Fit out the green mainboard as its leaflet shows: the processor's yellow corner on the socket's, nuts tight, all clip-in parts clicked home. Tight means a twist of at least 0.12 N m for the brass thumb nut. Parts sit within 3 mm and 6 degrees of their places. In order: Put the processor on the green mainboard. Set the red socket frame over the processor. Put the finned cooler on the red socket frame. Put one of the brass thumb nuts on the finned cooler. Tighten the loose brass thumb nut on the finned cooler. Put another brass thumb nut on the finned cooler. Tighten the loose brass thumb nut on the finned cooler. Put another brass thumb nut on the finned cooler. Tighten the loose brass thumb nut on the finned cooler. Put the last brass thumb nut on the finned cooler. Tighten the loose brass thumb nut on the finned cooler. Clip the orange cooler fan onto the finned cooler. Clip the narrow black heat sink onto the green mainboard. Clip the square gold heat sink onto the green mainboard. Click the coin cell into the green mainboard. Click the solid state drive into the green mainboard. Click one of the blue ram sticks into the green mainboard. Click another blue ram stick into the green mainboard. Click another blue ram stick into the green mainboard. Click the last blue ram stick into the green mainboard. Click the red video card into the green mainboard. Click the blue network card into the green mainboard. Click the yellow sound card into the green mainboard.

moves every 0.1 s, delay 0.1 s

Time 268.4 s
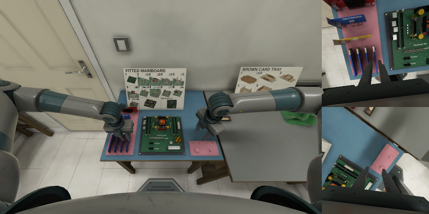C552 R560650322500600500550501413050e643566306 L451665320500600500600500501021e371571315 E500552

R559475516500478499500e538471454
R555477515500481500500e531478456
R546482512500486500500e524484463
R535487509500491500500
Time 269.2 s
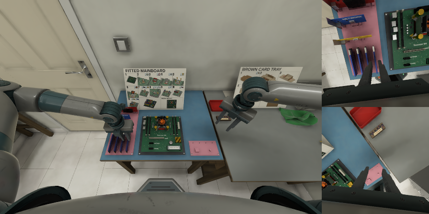C552 R584641329499600500571501429050e656557287 L451665320500600500600500501021e371571315 E500552

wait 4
R499499499
hold
hold
R499499499 L500506493
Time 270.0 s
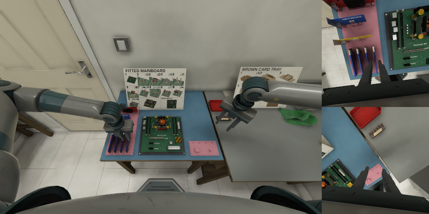C552 R584641329500600500571500429050e656557287 L451665320500600500600500501021e371571315 E500552

L500512488
L500518486
L499519489501501500500
L499518493
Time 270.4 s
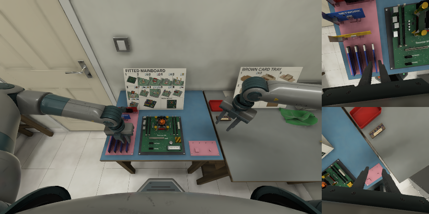C552 R584641329500600500571500429050e656557287 L452669317500600500600500501021e371574315 E500552

L499517496
L500511498
hold
hold
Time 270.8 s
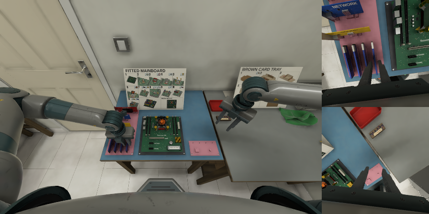C552 R584641329500600500571500429050e656557287 L451674316500600500600500500021e371578314 E500552

L499500499
L499500499500500500478
hold
hold
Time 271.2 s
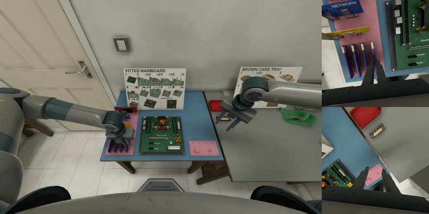C552 R584641329500600500571500429050e656557287 L451674316500600501600500500005e371578314 E500552

hold
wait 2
L502489502
L506478506
L517468517
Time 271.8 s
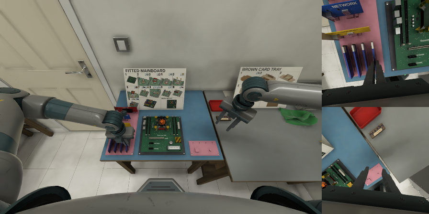C552 R584641329500600500571500429050e656557287 L452673316500600500600500500005e372578314 E500552

L529466527500500500500
L538466537
L543468543e542478535
L546471546
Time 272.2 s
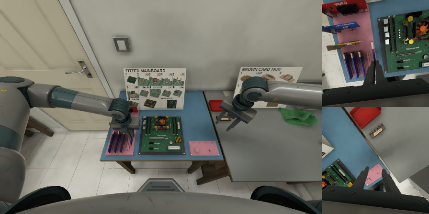C552 R584641329500600500571500429050e656557287 L461662326500600500600500500005e378572321 E500552

L546476545
L539493538
L529512528
L517525516
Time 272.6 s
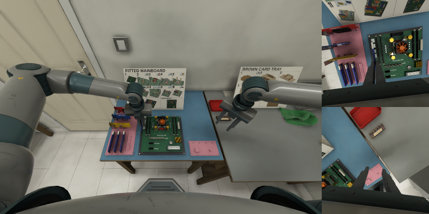C552 R584641329500600500571500429050e656557287 L476657341499600500600501500004e394567332 E500552

L508528508
L502520502
L499510500
L499503498501500500500
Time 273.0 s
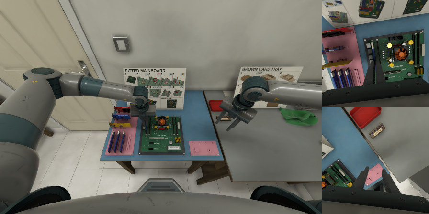C552 R584641329500600500571500429050e656557287 L478664343500600500600500500004e397572333 E500552

hold
L499500499
hold
hold
hold
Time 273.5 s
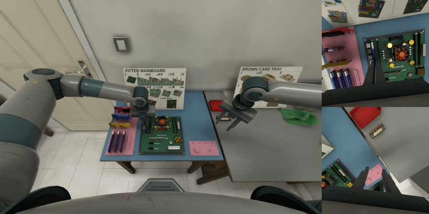C552 R584641329500600500571500429050e656557287 L478665343500600501600500500004e398573333 E500552

L498499499
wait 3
L499502499
L499505499
L499508499
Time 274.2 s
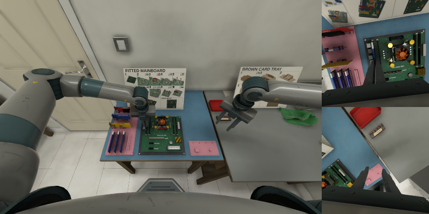C552 R584641329500600500571500429050e656557287 L478665343500600501600500500004e397573333 E500552

L500508499
L500508499
L499509499
L499510499
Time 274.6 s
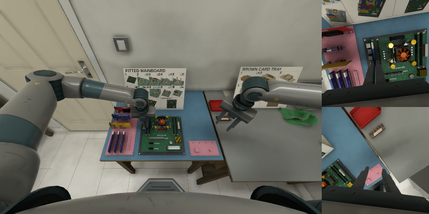C552 R584641329500600500571500429050e656557287 L478667343500600501600500500004e398574333 E500552

L499510499
L499511499
L499512499
L498510499
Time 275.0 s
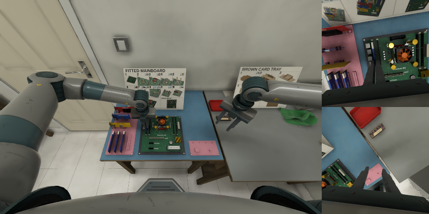C552 R584641329500600500571500429050e656557288 L478670344500600502600500500005e398576333 E500552

L498509499
L498506499
L498503499
L498500499
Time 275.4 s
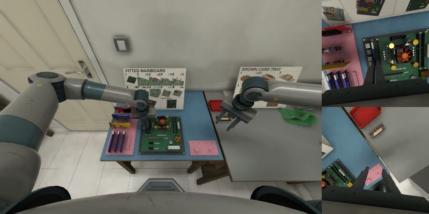C552 R584641329500600500571500429050e656557288 L478670344500600501600500500004e398576333 E500552

L498497499
hold
L499497499500500500500
hold
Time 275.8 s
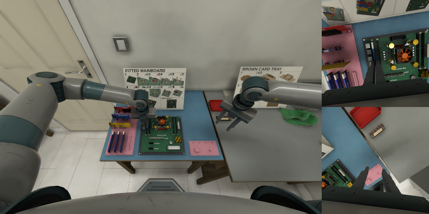C552 R584641329500600500571500429050e656557287 L478670343500600501600500500004e398576332 E500552

hold
hold
L499499499
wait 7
L499499499500500500510
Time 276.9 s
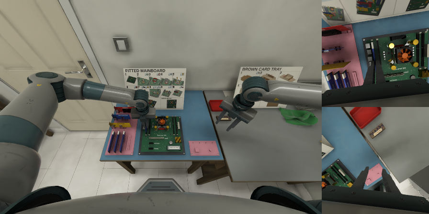C552 R584641329500600500571500429050e656557287 L478670343500600501600500500004e398576332 E500552

L499499499500500500507
hold
hold
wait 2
L499488499
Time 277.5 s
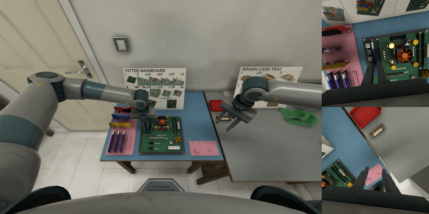C552 R584641329500600500571500429050e656557287 L478670343500600500600500500011e398576332 E500552

L496478497
L485473490
L471478481
L458487473
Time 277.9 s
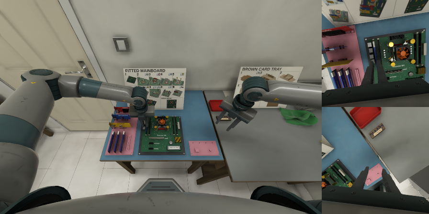C552 R584641329500600500571500429050e656557287 L476664342500600501600500500011e396573332 E500552

L449495468500500500510
L445500465
L444502464
L448504466499500500500
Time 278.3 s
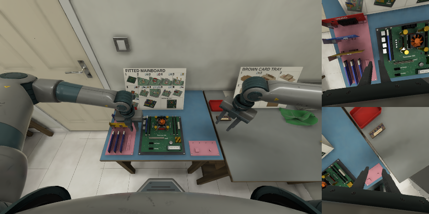C552 R584641329500600500571500429050e656557287 L460662332500600501600500500021e381570324 E500552

L454505470e459496465
L463506475
L473505482
L483504489
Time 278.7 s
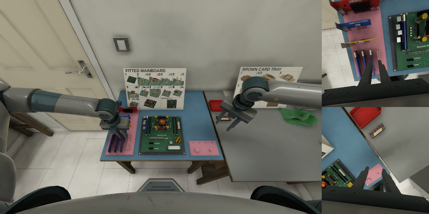C552 R584641329500600500571500429050e657557287 L446664323500600500600500500021e367569312 E500552

L492502494
hold
hold
hold
hold
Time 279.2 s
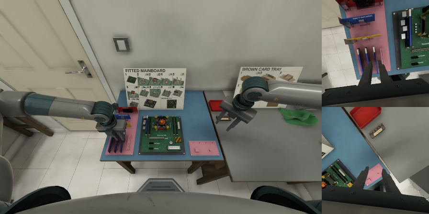C552 R584641329500600500571500429050e656557287 L443665321500600500600500500021e363569308 E500552

hold
hold
L501499499
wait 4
L500507499500499500500
L500515499
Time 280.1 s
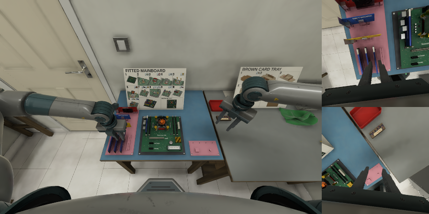C552 R584641329500600500571500429050e656557287 L443664321500600500600500500021e363570308 E500552

L500519499
L500519499
L500517499
L499516498
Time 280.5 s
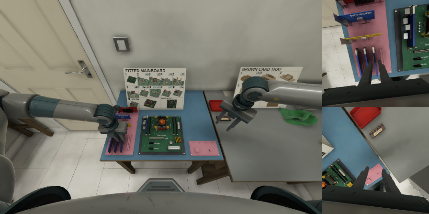C552 R584641329500600500571500429050e656557287 L443670321500600500600500501021e365574309 E500552

L499511499
hold
hold
L500500499
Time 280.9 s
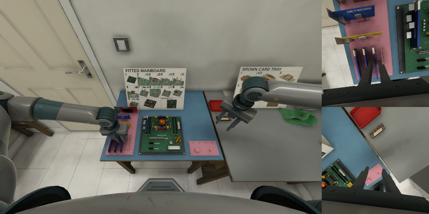C552 R584641329500600500571500429050e656557287 L443674321500600500600500501021e365575308 E500552

L500499499500500500478
hold
hold
hold
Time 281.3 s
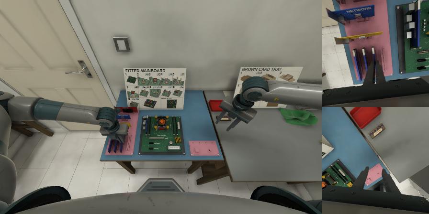C552 R584641329500600500571500429050e656557287 L443674321500600500600500501005e365575308 E500552

hold
hold
L499488499
L502477500
L513467508
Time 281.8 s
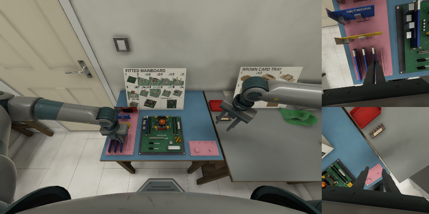C552 R584641329500600500571500429050e656557287 L443673321500600500600500501005e364574308 E500552

L526465517e521481526
L540467526e535483537
L549472532e544485542
L554476535
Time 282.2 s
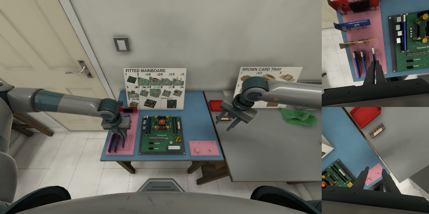C552 R584641329500600500571500429050e657557287 L452662327500600500600500501005e373569318 E500552

L556480537
L557485537
L557492536
L550505533
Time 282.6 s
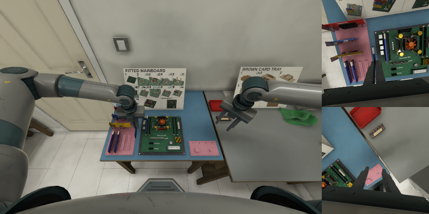C552 R584641329500600500571500429050e656557287 L467656337499600499600501501005e386567328 E500552

L541517527
L525525517
L512526508
L503519502
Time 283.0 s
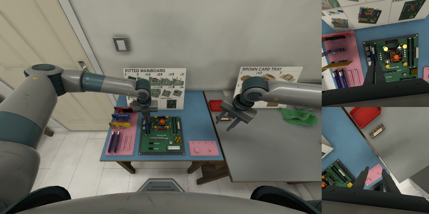C552 R584641329500600500571500429050e656557287 L482661347499600499600501501005e402571335 E500552

hold
hold
hold
hold
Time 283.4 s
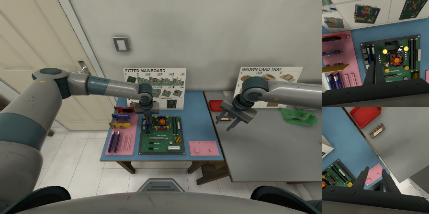C552 R584641329500600500571500430050e656557287 L483665348500600500600500501005e403573335 E500552

L499503499
L499507499
L499510498
L499510499
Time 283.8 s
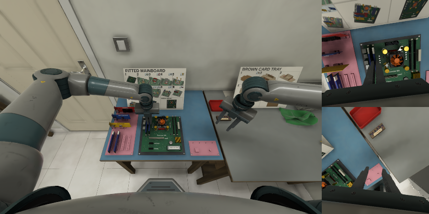C552 R584641329500600500571500429050e656557287 L483666348500600500600500501005e403574335 E500552

L499510499
L499511499
L499511499
L499512499
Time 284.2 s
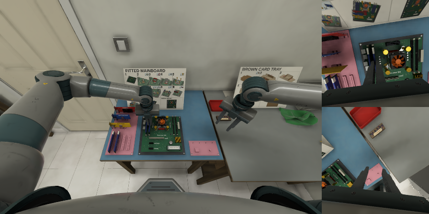C552 R584641329500600500571500429050e656557287 L483669348500600500600500501005e403576335 E500552

L498512499
hold
L499505499
L499503499
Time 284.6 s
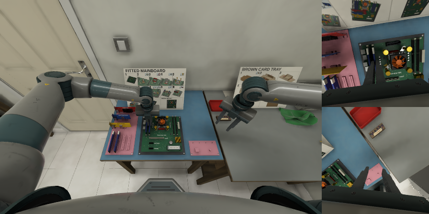C552 R584641329500600500571500429050e656557288 L483670348500600500600500501005e403577335 E500552

L499500499
L499498499
L499497499
hold
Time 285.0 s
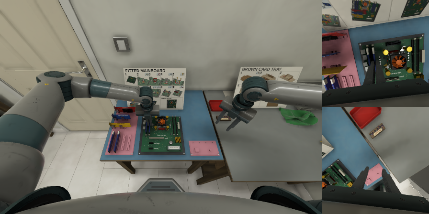C552 R584641329500600500571500429050e656557287 L483670348500600500600500501005e403576334 E500552

hold
L500498499
L501498499
hold
L501498499500500500510
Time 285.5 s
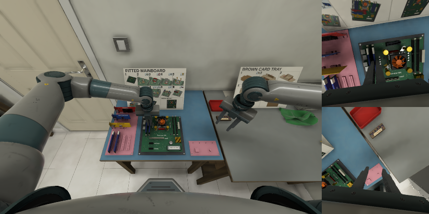C552 R584641329500600500571500429050e656557287 L483670348500600500600500501005e403576334 E500552

L501498499500500499507
hold
hold
hold
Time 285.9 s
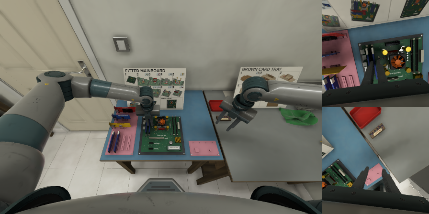C552 R584641329500600500571500429050e656557287 L484670348500600500600500501012e403576334 E500552

hold
hold
L499489499
L496479497e496485502
L483475491
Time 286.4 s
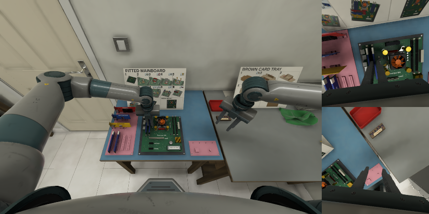C552 R584641329500600500571500429050e656557287 L483668348500600500600500501012e403575334 E500552

L467480481
L452487473
L444494468500500500510
L440498467
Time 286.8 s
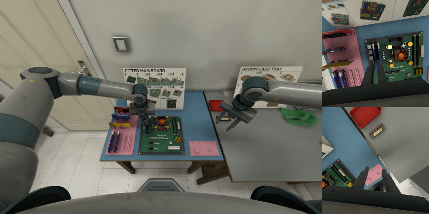C552 R584641329500600500571500429050e656557287 L475662343500600500600500501012e394571331 E500552

L439501466
L439502466
L440503466e448492458
L444503467e452493457
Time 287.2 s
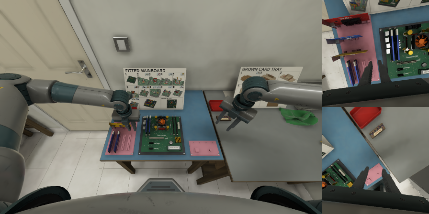C552 R584641329500600500571500429050e656557287 L456662333501600501600499501022e376569320 E500552

L449504471e459494459
L459505476
L469505482
L481504489
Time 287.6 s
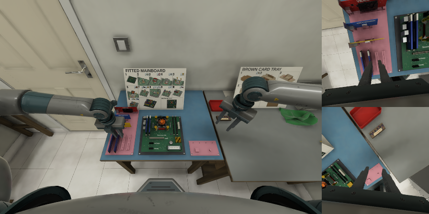C552 R584641329500600500571500429050e657557287 L439664323501600500600499501022e361567306 E500552

hold
hold
hold
L500499499
